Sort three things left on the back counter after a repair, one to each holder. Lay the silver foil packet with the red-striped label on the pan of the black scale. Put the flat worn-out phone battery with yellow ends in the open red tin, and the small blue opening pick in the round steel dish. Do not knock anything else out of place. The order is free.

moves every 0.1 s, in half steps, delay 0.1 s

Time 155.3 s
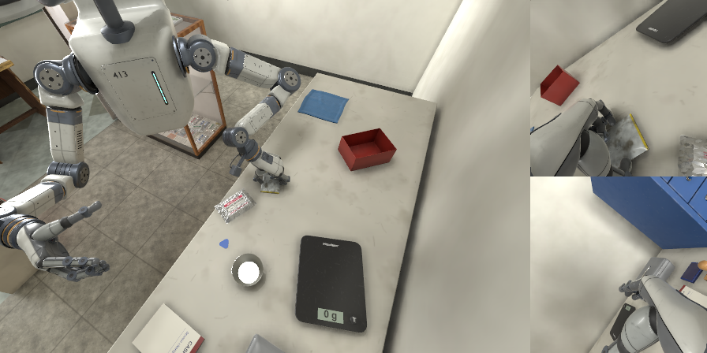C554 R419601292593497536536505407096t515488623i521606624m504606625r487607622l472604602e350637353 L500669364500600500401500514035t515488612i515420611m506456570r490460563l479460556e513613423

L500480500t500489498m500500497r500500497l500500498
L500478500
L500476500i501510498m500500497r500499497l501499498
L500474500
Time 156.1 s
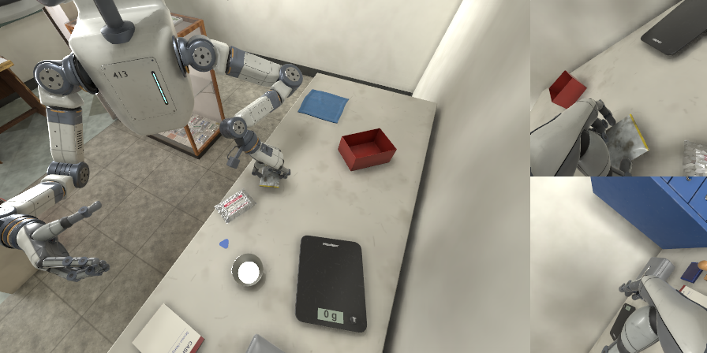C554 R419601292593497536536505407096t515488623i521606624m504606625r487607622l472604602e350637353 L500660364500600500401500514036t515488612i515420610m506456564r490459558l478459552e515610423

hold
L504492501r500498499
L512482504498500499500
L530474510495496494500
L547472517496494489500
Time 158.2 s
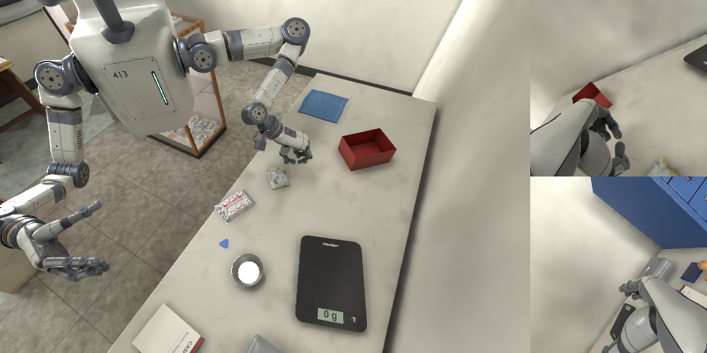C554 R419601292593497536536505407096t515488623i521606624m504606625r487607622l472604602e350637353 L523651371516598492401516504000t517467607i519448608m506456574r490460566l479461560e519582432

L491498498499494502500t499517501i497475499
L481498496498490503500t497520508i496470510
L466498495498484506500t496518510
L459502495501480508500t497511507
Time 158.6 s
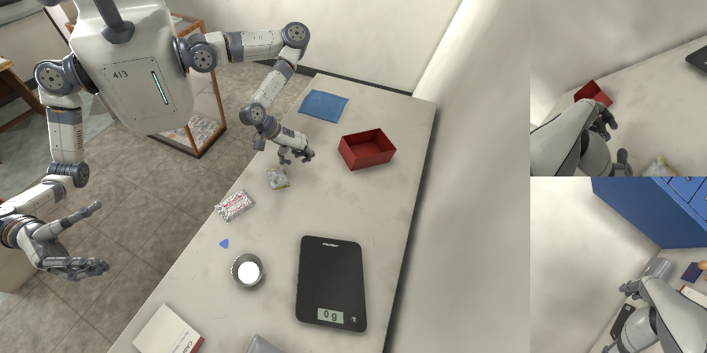C554 R419601292593497536536505407096t515488623i521606624m504606625r487607622l472604602e350637353 L520651370515599492401515498030t515483612i515419615m506456574r490460566l479461560e519590430

L465504497501482508500t498506503i500498501
L472508497504486508500
L474510495504490508500t501501500e499524474
L474512495503490510500t502501500e505494466
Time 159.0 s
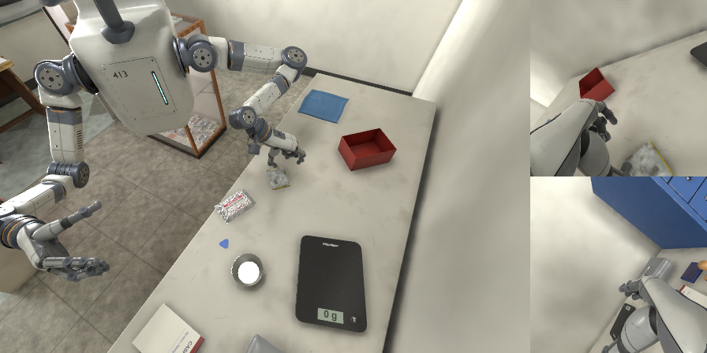C554 R419601292593497536536505407096t515488623i521606624m504606625r487607622l472604602e350637353 L513651370510599494401509487041t513491617i515415618m506456574r490460566l479461560e518601427

L480520497504488511500e505492469
L483530500506488512500t501500500e499508477
L488530499506490509500e498514486
L497522500504494508500e496508492
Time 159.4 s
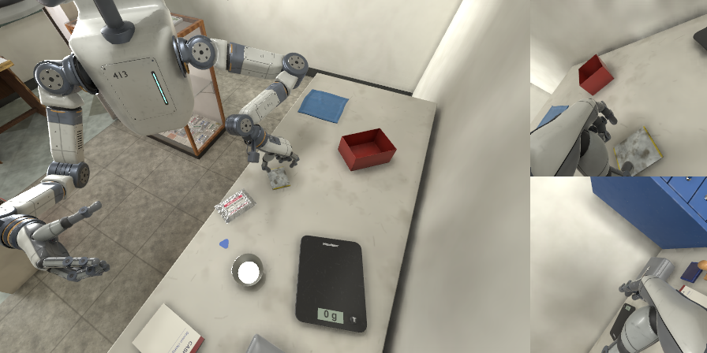C554 R419601292593497536536505407096t515488623i521606624m504606625r487607622l472604602e350637353 L508656369503600498402503479041t515492617i515415618m506456574r490460566l479461560e518602421

L500512500
hold
hold
L501504498
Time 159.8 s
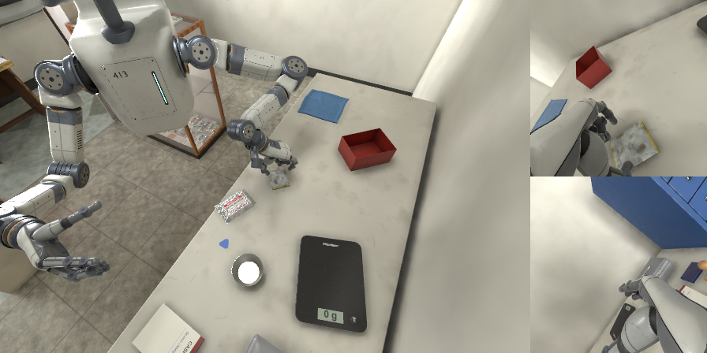C554 R419601292593497536536505407096t515488623i521606624m504606625r487607622l472604602e350637353 L507659369500600500403500476041t515491617i515415618m506456574r490460566l479461560e518603420

L500512497
L498524499500498500500
L498530499
L500530497
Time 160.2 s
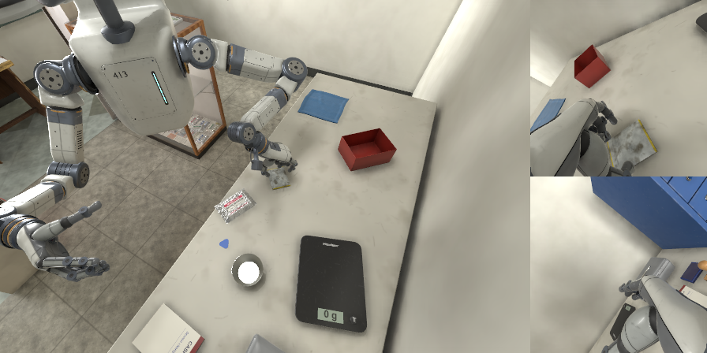C554 R419601292593497536536505407096t515488623i521606624m504606625r487607622l472604602e350637353 L507662369500600500403500476041t515491617i515415618m506456574r490460566l479461560e517604420

L501530498
L500526500498500499500
L500520500
L498514499
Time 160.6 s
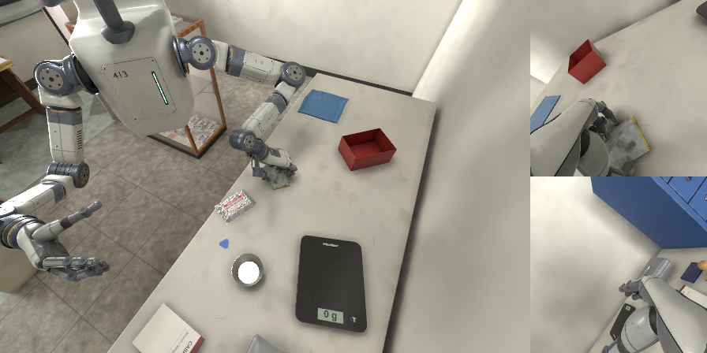C554 R419601292593497536536505407096t515488623i521606624m504606625r487607622l472604602e350637353 L507668369500600500403500475041t515491617i515415618m506456574r490460566l479461560e516607419

L497514500
L499514502502500501500
hold
hold
Lt501496493i501506493
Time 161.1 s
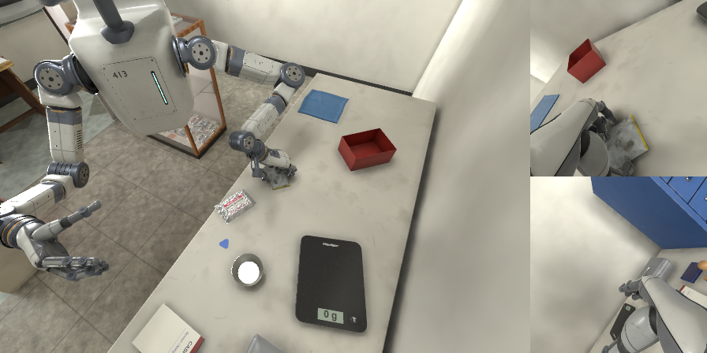C554 R419601292593497536536505407096t515488623i521606624m504606625r487607622l472604602e350637353 L507668369501600499403500475041t514491617i515414617m506456574r490460566l479461560e516607419

hold
Lt501495493i501506493
L500502500t500498502i500502502m500500499
Lt500496504i500504504m500500497r500499498l500500498
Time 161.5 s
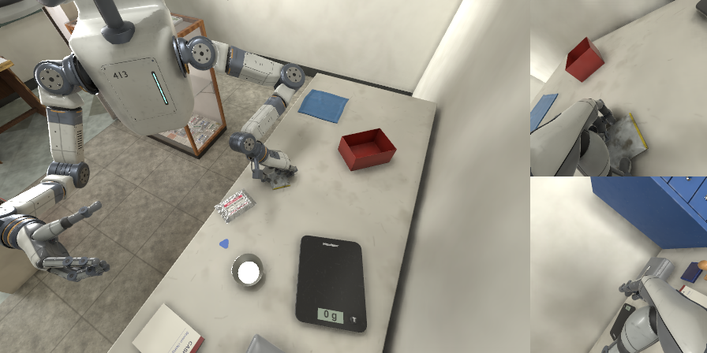C554 R419601292593497536536505407096t515488623i521606624m504606625r487607622l472604602e350637353 L507670369500600500403500475035t516488610i516418610m506456574r490460566l479461560e516608419

Li500504503r500500497l500500497
L500502500t500494498i501507497m500500497r500500497
L500496500t500493497m500500497r500500497l500500497
L502488501
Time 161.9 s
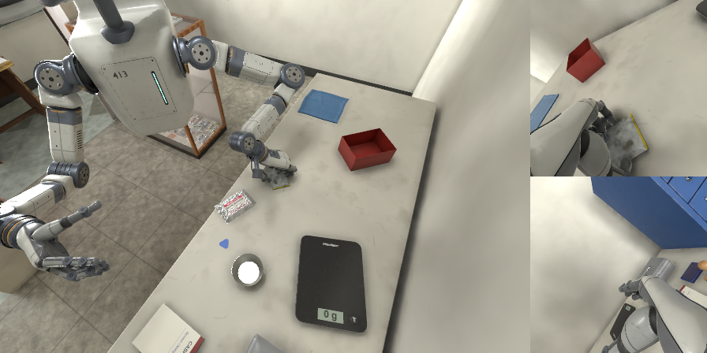C554 R419601292593497536536505407096t515488623i521606624m504606625r487607622l472604602e350637353 L507669369500600500403500475035t515487612i515419612m506456571r490460562l479461557e516608419

L502480501t500491498i501508498m500500497r500500497l501499498
L500478500
L500478500t500490498i501510498m500500497r500499498l500499498
L500476500
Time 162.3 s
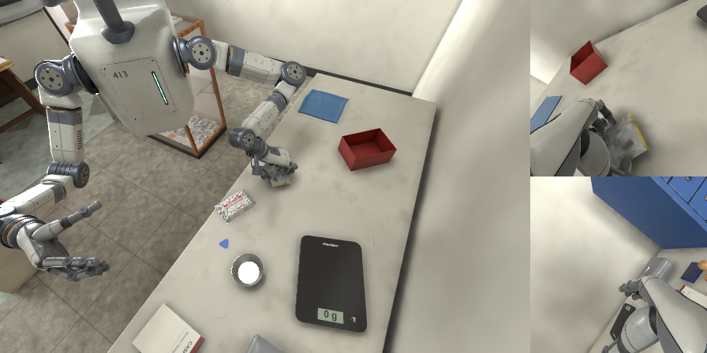C554 R419601292593497536536505407096t515488623i521606624m504606625r487607622l472604602e350637353 L507665369500600500403500475035t515488611i515419611m506456567r491460559l479460554e517606419

L500474500m500500497r499499498l500499498
L500478500
hold
Lt501489498m500499498r500499498l500499499
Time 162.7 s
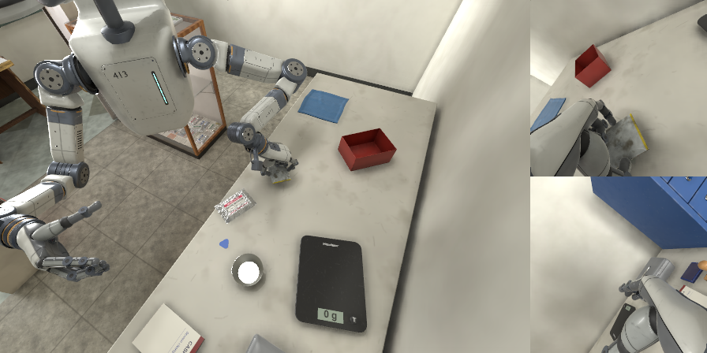C554 R419601292593497536536505407096t515488623i521606624m504606625r487607622l472604602e350637353 L507660369500600500403500475035t515488611i515419612m506456564r490459557l479459552e517604420

hold
hold
L504492501
L512482504500500497500
L530472510497500490500
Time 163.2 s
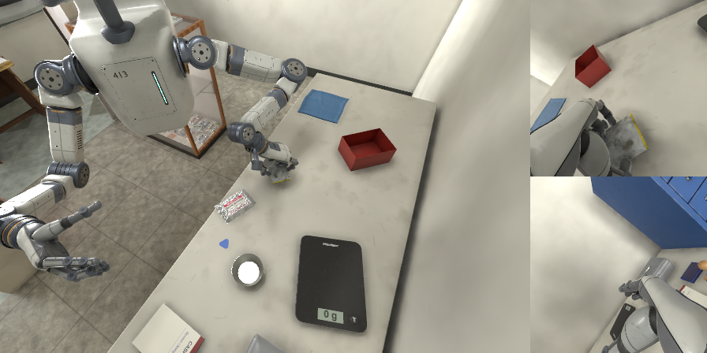C554 R419601292593497536536505407096t515488623i521606624m504606625r487607622l472604602e350637353 L508659369500600500403500475035t515488611i515419612m506455562r490458556l478458551e518603420

L551468515495500486500
L571472522493500485500
L583474526491500481500
L585474526491500478500
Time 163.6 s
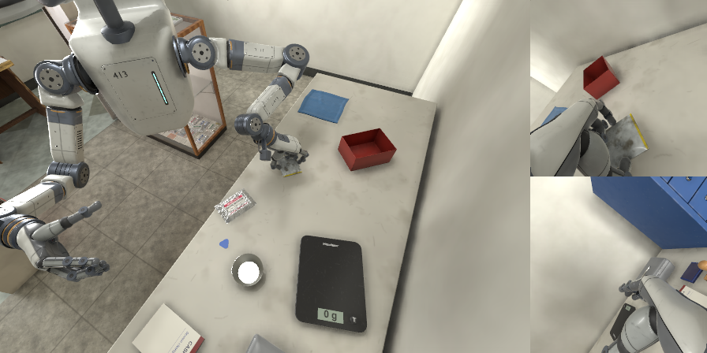C554 R419601292593497536536505407096t515488623i521606624m504606625r487607622l472604602e350637353 L518654372509600497404508475035t515488611i515419612m506455562r490458556l478458551e519594426

L585476526493500480500
L588478525494500481500
L588480525495500484500
L590484526499500494500
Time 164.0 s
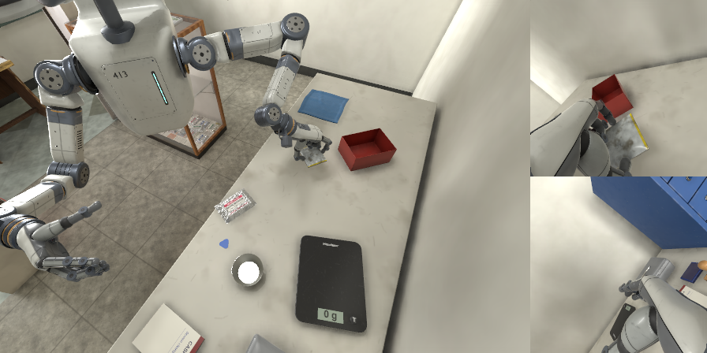C554 R419601292593497536536505407096t515488623i521606624m504606625r487607622l472604602e350637353 L538649378523597491406520474035t515488611i515419612m506455562r490458556l478458551e519578434

L593488526501500506500
L594490524505500514500
L595494523507502518500
L597496524507502518500
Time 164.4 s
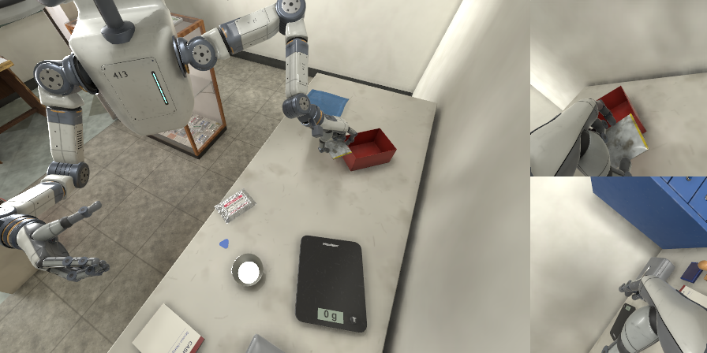C554 R419601292593497536536505407096t515488623i521606624m504606625r487607622l472604602e350637353 L558646384521597492405518474035t515488611i515419612m506455562r490458556l478458551e516568438

L594496524507500518500
L583502522507500518500
L573508519507500518500
L548512513506500512500
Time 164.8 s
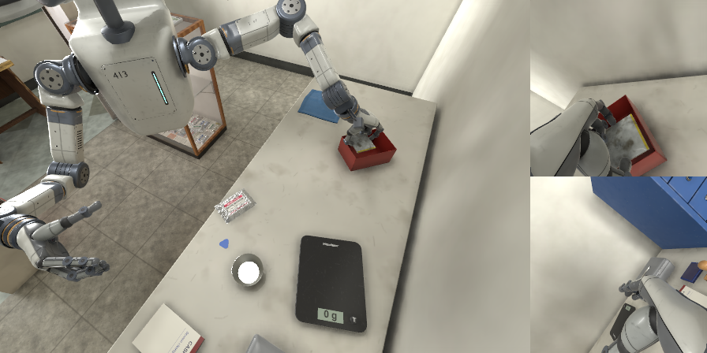C554 R419601292593497536536505407096t515488623i521606624m504606625r487607622l472604602e350637353 L578646389507600497403506475035t515488611i515419612m506455562r490458556l478458551e517570437

L522512507502500507500
L509508502
L501504498502500501500
L498502499
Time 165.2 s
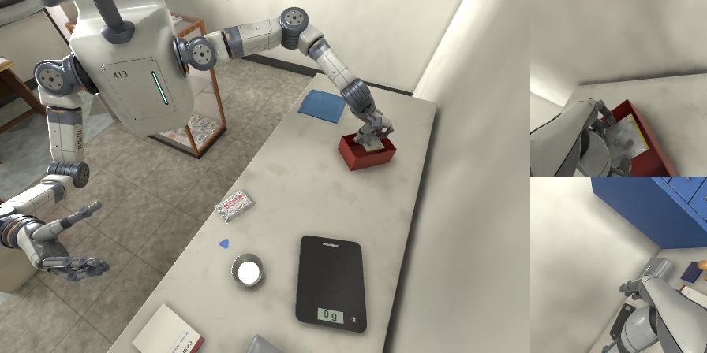C554 R419601292593497536536505407096t515488623i521606624m504606625r487607622l472604602e350637353 L585648391500600500403500476035t515488611i515419612m506455562r490458556l478458551e519577434

hold
hold
L500506503
L502514507
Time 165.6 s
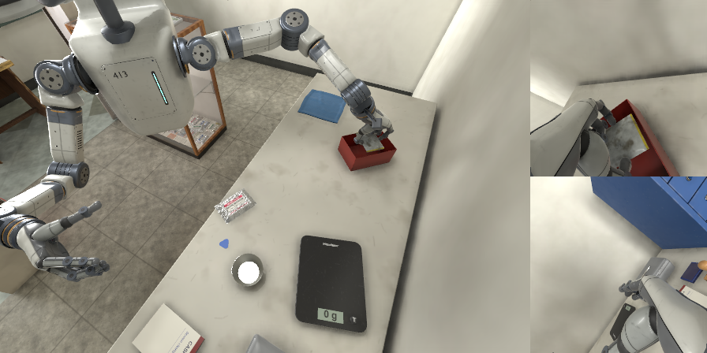C554 R419601292593497536536505407096t515488623i521606624m504606625r487607622l472604602e350637353 L585648391500600500403500476035t515488611i515419612m506455562r490458556l478458551e519577434

L504532508498498499500
L504548508
L502560507
L500564503
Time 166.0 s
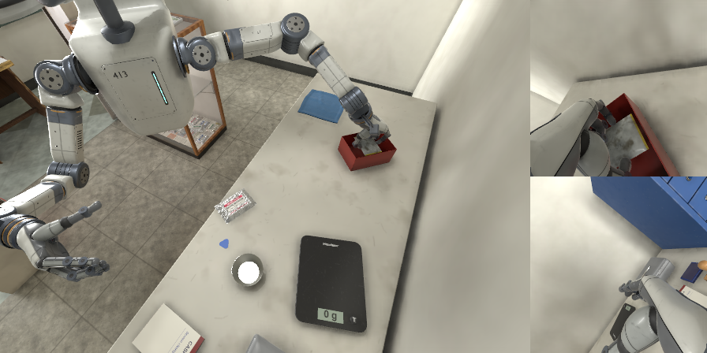C554 R419601292593497536536505407096t515488623i521606624m504606625r487607622l472604602e350637353 L586656393500600500403500475035t515488611i515419612m506455562r490458556l478458551e519579433

L500558500
L500544500
L500528500
L500516500
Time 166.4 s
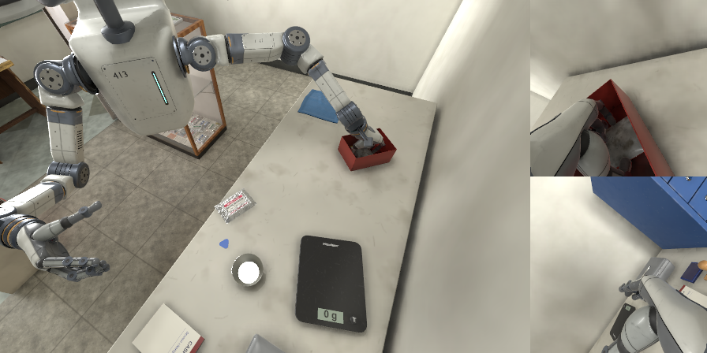C554 R419601292593497536536505407096t515488623i521606624m504606625r487607622l472604602e350637353 L586667393500600500403500475035t515488611i515419612m506455562r490458556l478458551e519587431

hold
L500500500
hold
hold
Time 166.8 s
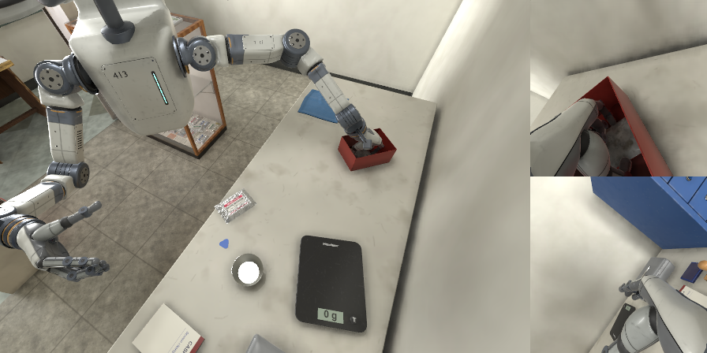C554 R419601292593497536536505407096t515488623i521606624m504606625r487607622l472604602e350637353 L586669393500600500403500475035t516488611i515419612m506455562r490458556l478458551e519588430

Rm500499500
Ri498500500m500485500r500492501l500499501
Ri496500500m500453485r500462496l502480507
Ri495500500m501446465r502438470l505448498
Rm502461454r503449450l507439471
Ri498500500m502484466r503477453l505462452
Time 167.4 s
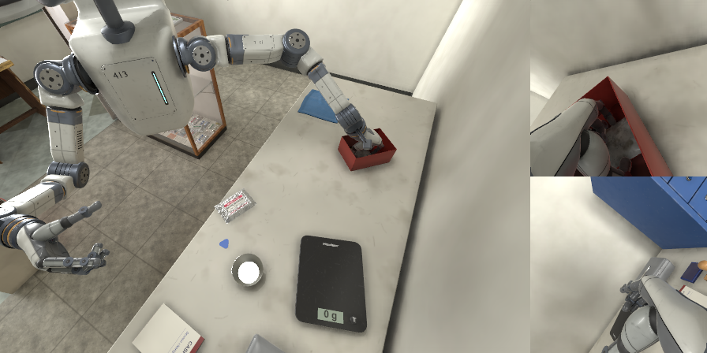C554 R419601292593497536536505407080t515488623i517606624m504559609r487563614l474577609e350637353 L586669393500600500403500475035t516488611i515419612m506455562r490458556l478458551e519588430

Rl502489465
Rr500500492l500501484
hold
R505504504499500502500t500511501i500489501r500500499l500500497 Lt500495499i501505499
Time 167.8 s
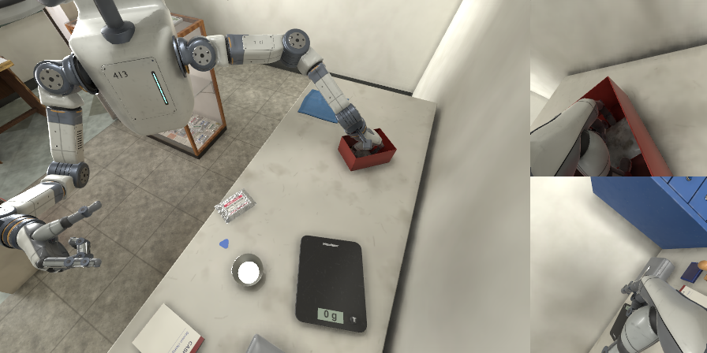C554 R419601292593497536536505407072t515488623i515605624m506543575r490540567l479539561e350637353 L586669393500600500403500475035t516488611i515419612m506455562r490458556l478458551e519588430

R514512508495500506500 Lt501500500i500501500
R528522513489502514500t500512500i500488499 Lt500502504i500498504
R542536521485502524500t500510496i500487488 Li500497505
R548544526481502529500t500512489i501485483 Lt499502504m500500501r500500501
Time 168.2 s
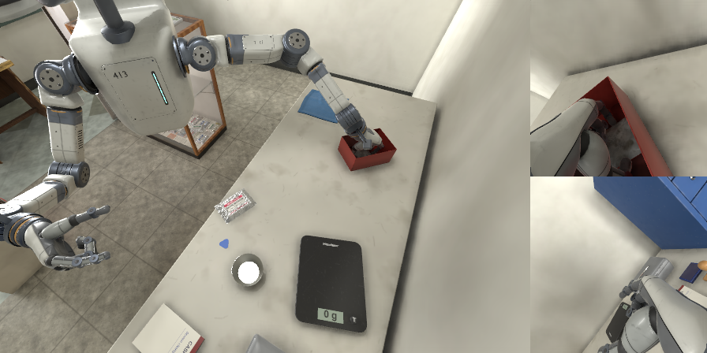C554 R422604293593504536536503407054t515500624i515593625m506543575r490540566l478539560e350637354 L586669393501600500403500475036t516488612i515419613m506455562r490458556l478458551e519588430

R553548526480502530500t501512484i501489486 Lt499501502i500498502
R542538521483502523500t501510487i500497494
R518516509492502511500t500505493i500497499 Lt499502501
R504504501498500503500t500503497 Lt500502501i500499501
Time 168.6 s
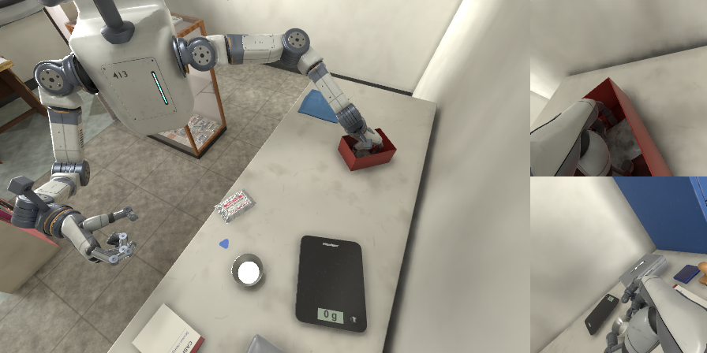C554 R433615299591528532534497406029t516517608i516577608m506543575r490540566l478539560e350638355 L586668393501600499403500475039t515489616i515415617m506455563r490458557l478458551e519588430

Ri500499499 L499506502
Rt500505499i500497499m500500498r500500499l501500499e499500502 Lt501502500e498512503
Rt500501500i500499500m500500499r499500500l501500500 L499506502t501502500
Rt500503500i501496500m500500499r500500499l500500499 L499506504t501502500e497516508
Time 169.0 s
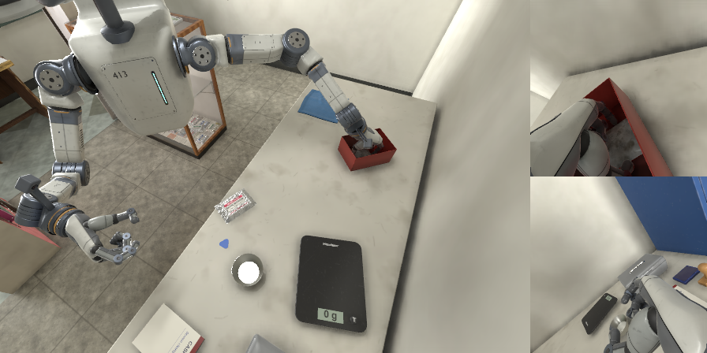C554 R433615298590528532534497406025t516519606i516574607m506543574r490540566l479539559e350638355 L586668392501600499403501475040t515490616i515415618m506455563r490458557l478458551e519589431

Rt500499500i500501500m500500501r500500501l500500501 Le497520508
Ri500501500
Le495522506
Re506502502 Li499499500e492534511
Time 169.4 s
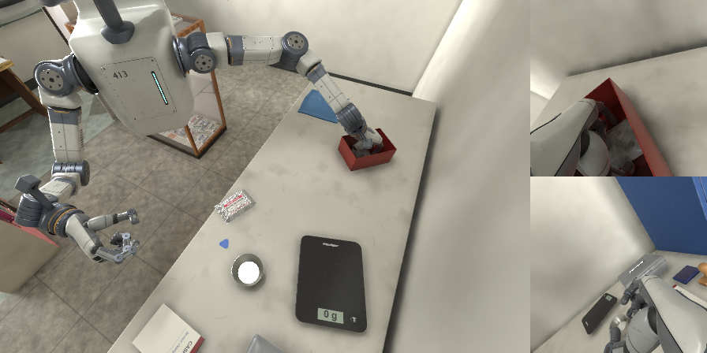C554 R433615298590528532534497406023t516520606i517573607m506543574r490540566l479539560e350638355 L586668392501600499403501475041t516491616i515415618m506455563r490458557l478458551e519591432

L499506504502498501500e489538512
Rr500500499 L499506504t499500500e488540509
L501504506e486544509
Le482548507
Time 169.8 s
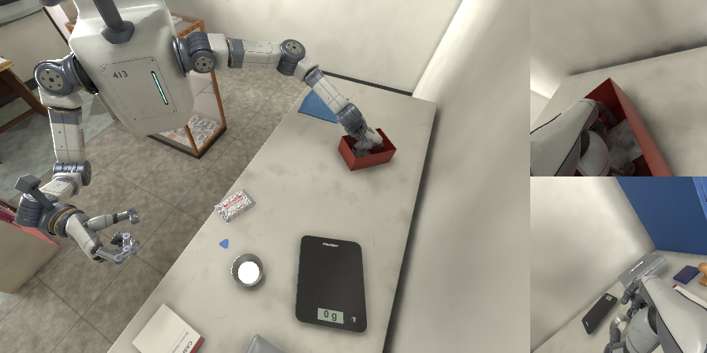C554 R433615298590528532534497406024t516520606i517574607m506543574r490540566l479539560e351638356 L586668392500600500403500475042t516492616i515415618m506455563r490458557l478458551e517598434

L499504504e483548503
Li500500499e481548499
L500506503t500499500e480548493
L500506503e478548489
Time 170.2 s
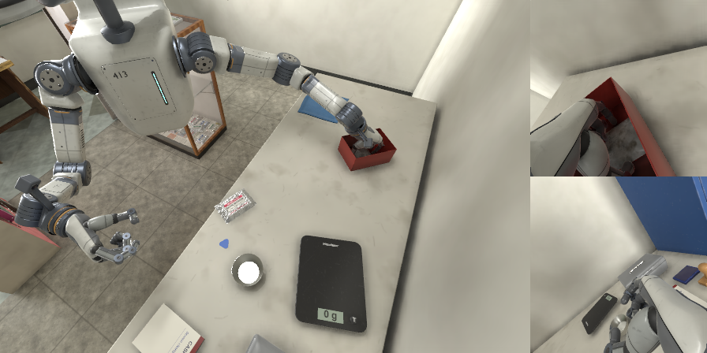C554 R433615298590528532534497406024t516520606i517574607m506543574r490540566l479539560e351638355 L586668392500600500403500475042t515492616i515415617m506455563r490458557l478458551e513608435

R502502501 L499504504e479546487
R517516507493502512500 L499496504t500499500i500500501e486528492
R537536517484502525500 L499482502
R545544520479502529500 L500456500m500501502r500501501l500501501
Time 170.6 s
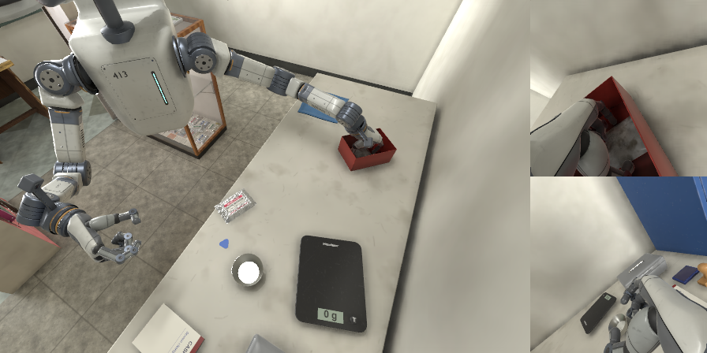C554 R435618299589535530534496406024t516520606i517574607m506543574r490540566l479539560e351638356 L586667393500600500403500475041t515491616i515415617m506455563r490458557l478458551e510616433

R543544519479502529500 L500434500m500501505r500501504l500502503
R539542518479502532500 L498422499t500501500m500501507l501503504
R535540516479502532500 L494422501500502497500m500500506l501501505
R534540515479502532500e528504499 L478428503500506493500m500500505r500500502
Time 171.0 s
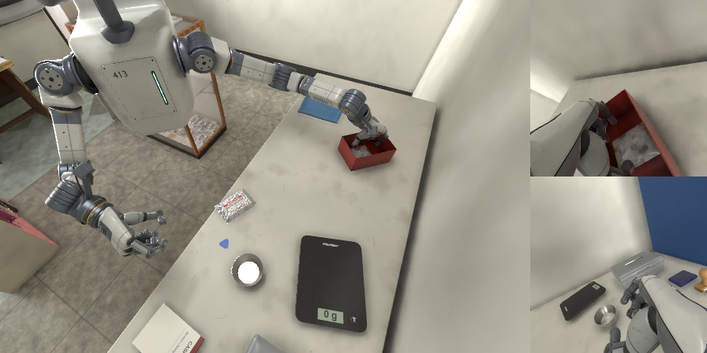C554 R443627303580556523534489407024t516520606i517574607m506543574r490540566l479539560e354639355 L585655393500600500403500475040t515491616i515415618m506456568r490459560l478461554e511613434

R532536514479504532500 L456440510501510486500r500500502l500500503
R531532513479504532500 L432450515501516478500m500500502r500500502
R529530511477502531500 L416458520500520473500r500500502l500500502
R526528509479502532500e523490482 L410462521500522473500m500500501r500500502e430540565
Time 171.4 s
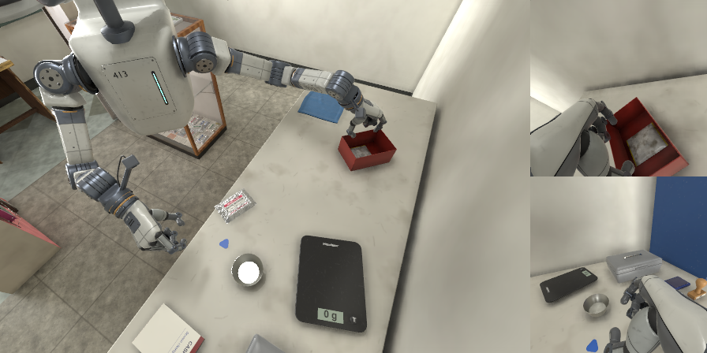C554 R449636305564576510535483408024t516520606i517574607m506543574r490540566l479539560e360639354 L577641394511599499402511483041t515491616i515415618m506456573r490459563l478461558e506616442

R526524509479502532500e506468458 L413466520500520473500r500500502e431530561
R526518509480502527500e484432421 L433474513500516480500e442520544
R520516507481502526500e481402404 L457484508499510487500r500501501
R515516503484502525500e501400418 L475494504500506493500
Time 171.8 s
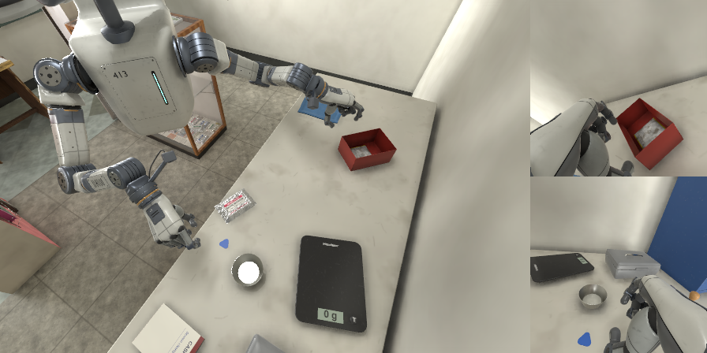C554 R455642307545589496539476411024t516520606i517574607m506543574r490540566l479539560e361631344 L560633398530595495405530497041t515492616i515415618m506456574r490459565l478461560e492623455

R516520505487502528500e528416441
R521526505490502530500e549444467 L497500500
R527540507497500530500e562464483
R530554507509498529500e564466490
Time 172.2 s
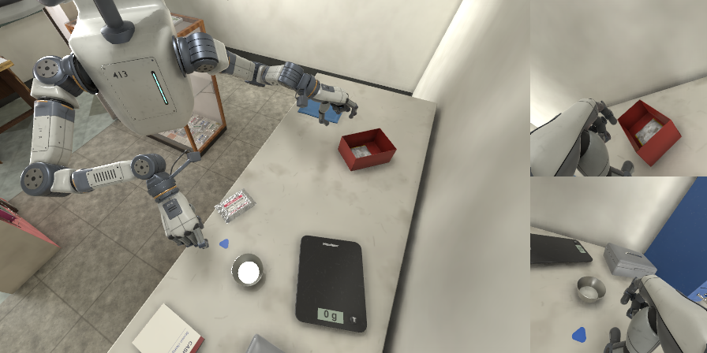C554 R458647308523596485543476413024t516520606i517574607m506543574r490540566l479539560e370612331 L556632398533594495406533500041t515492616i515415618m506456574r490460566l478461560e489624457

R531562508517498527500e566466494
R527558507519500524500e561482505
R520542507517500517500e547496510
R511526506512500511500
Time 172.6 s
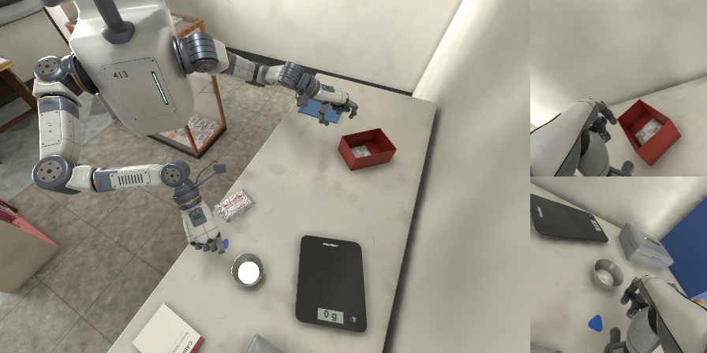C554 R463659309505600495546493412024t516520606i517574607m506543574r490540566l479539560e380608330 L556632398533594495406533500041t515492616i515415618m506456574r490460566l478461560e489624457

R506512502
hold
hold
R499506502
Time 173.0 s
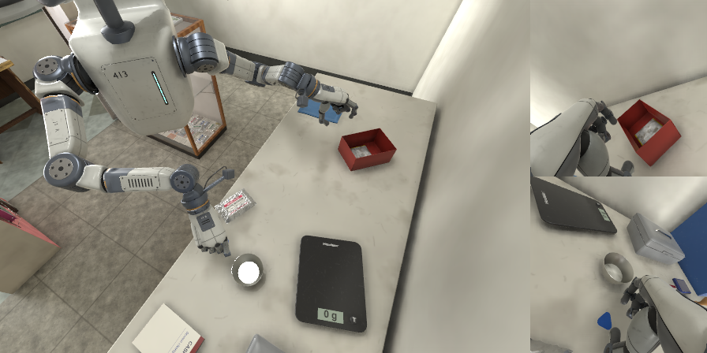C554 R465663310500600500546500411024t516520606i517574607m506543574r490540566l479539560e384608332 L556632398533594494406533500041t515492616i515415618m506456574r490460566l478461560e489624457

R500516503
R502526504500498500500
R503532502
R502532501
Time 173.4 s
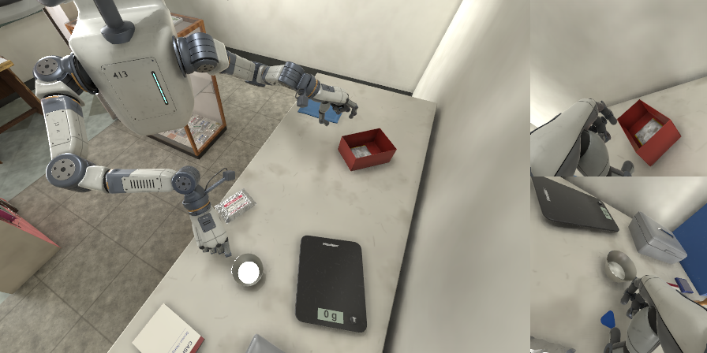C554 R465666311500600500547500412024t516520606i517574607m506543574r490540566l479539560e384609332 L556632398533594494406533500041t515492616i515415618m506456574r490460566l478461560e489624457

R502526501
R500518500
R500512500
hold
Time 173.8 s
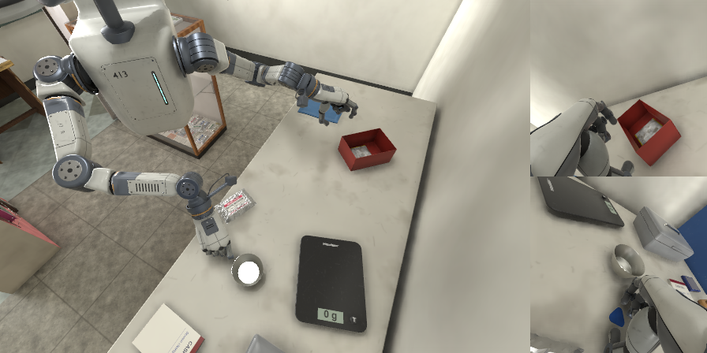C554 R465671311500600500547500412024t516520606i517573607m506543574r490540566l479539560e385611334 L556632398533594494406533500041t515492616i515415618m506456574r490460566l478461560e489624457

hold
Rt500504500i500496501
hold
hold
Rt501503501i501496501
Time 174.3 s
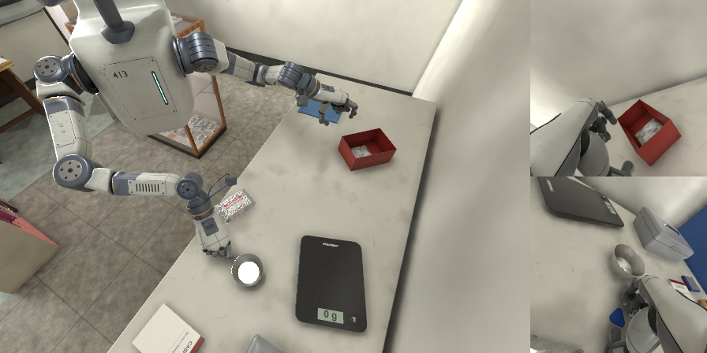C554 R465671311500600500547500412020t516522606i517571607m506543574r490540566l479539560e385612334 L556632398533594494406533500041t515492616i515415618m506456574r490460566l478461560e489624457

Ri501496501
Rt501503501i500496501
Rt501503500i500496500
Rt501504500i500495500
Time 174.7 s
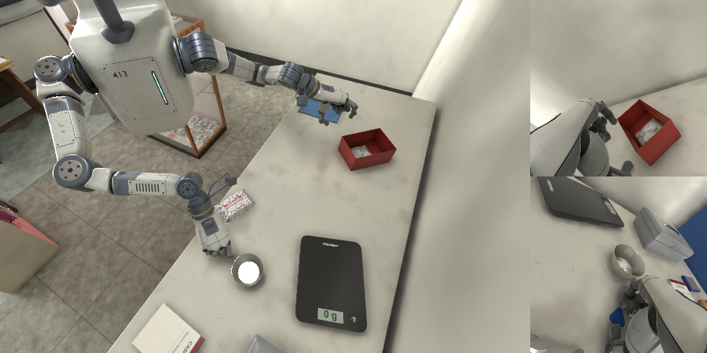C554 R465671311500600500547500412015t516525606i518566607m506543574r490540566l479539560e385612334 L556632398533594494406533500041t515492616i515415618m506456574r490460566l478461560e489624457

hold
Rt500499500i500500501
Rt500502499i500498499m500500498r500500499l500500498
Rm500500497r500500497
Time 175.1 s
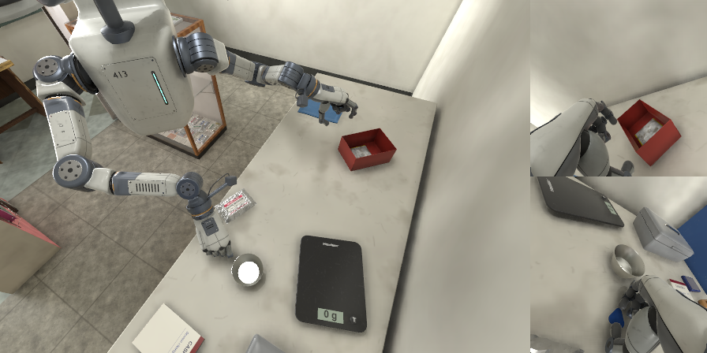C554 R465671311500600500547500412012t517526606i518564607m506543574r490540566l479539560e385611334 L556632398533594494406533500041t515492616i515415618m506456574r490460566l478461560e489624457

Rt500503499i500497499m500500497l501500497
R497500500m500500497r500500497
R497492500m500500497r500500497l501501497
R498484499
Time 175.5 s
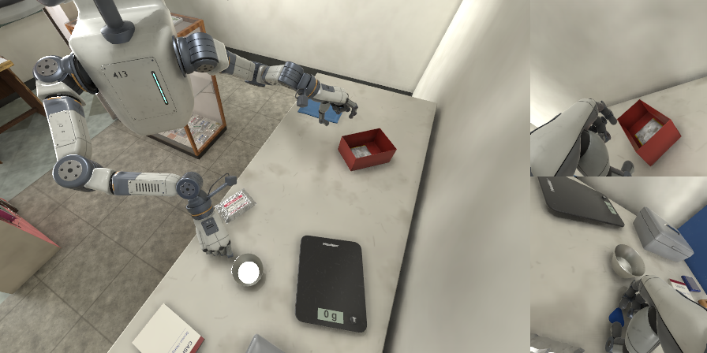C554 R465671311500600500547500412012t517527606i518565607m507543571r490540563l479539557e385611334 L556632398533594494406533500041t515492616i515415618m506456574r490460566l478461560e489624457

R500480500m500500497r500501498
R500478500t500500499i500497499m500501498l500501499
R500476500
R500474500m500500501
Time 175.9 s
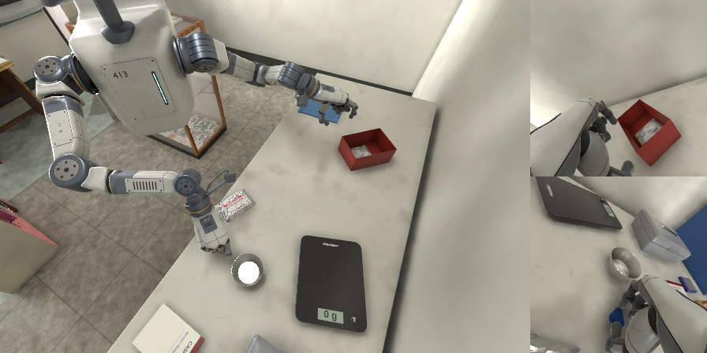C554 R465667311500600500547500412012t517527606i518565608m507544567r490541560l479540554e385609332 L556632398533594494406533500041t515492616i515415618m506456574r490460566l478461560e489624457

R500476500500498500500t500501500
R500484500
hold
hold
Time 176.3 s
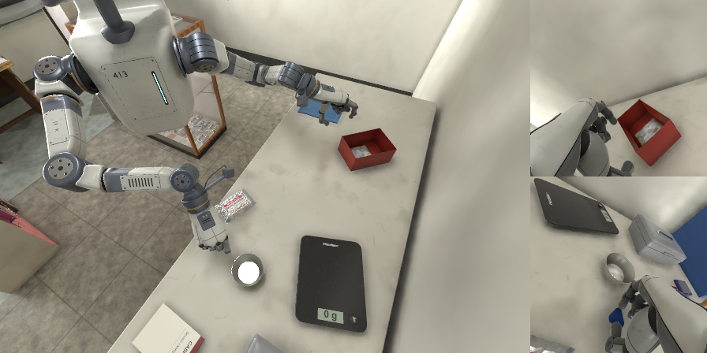C554 R465663311500600500548500412012t517527607i518564608m507544568r490541560l479541554e384607331 L556632398533594494406533500041t515492616i515415618m506456574r490460566l478461560e489624457

hold
R501494498498500499500
R504484495497498498500
R511476488493494492500
R518474479487492488500
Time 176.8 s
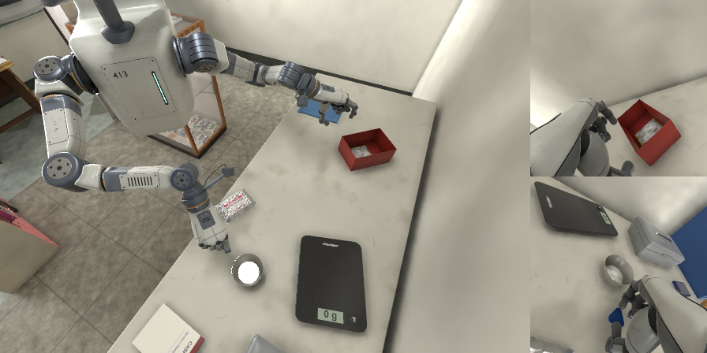C554 R465661311501600499548499413012t517527607i518564608m507544568r490541560l479541554e384607331 L556632398533594494406533500041t515492616i515415618m506456574r490460566l478461560e489624457

R524476471483488483500
R528482469480484480500
R531486465478484479500
R534488461479484482500
